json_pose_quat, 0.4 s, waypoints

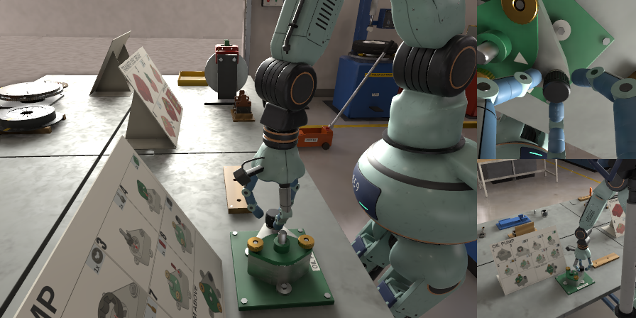R 320 167 84, 0 0 -100, 18 -98 0, 37, tips 0 -27 146, 23 13 146, -23 13 146. Base. Camera 416 678 456, -5 -89 -45, -100 4 2
{"arm": {"position": [0.320, 0.167, 0.084], "rotation": [0.000, 0.996, 0.093, 0.001], "gripper": 0.037, "thumb": [0.000, -0.027, 0.146], "index": [0.023, 0.013, 0.146], "middle": [-0.023, 0.013, 0.146]}, "base": [0.000, 0.000, 0.000]}

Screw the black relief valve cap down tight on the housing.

{"arm": {"position": [0.319, 0.166, 0.085], "rotation": [0.000, 0.839, 0.544, 0.002]}}
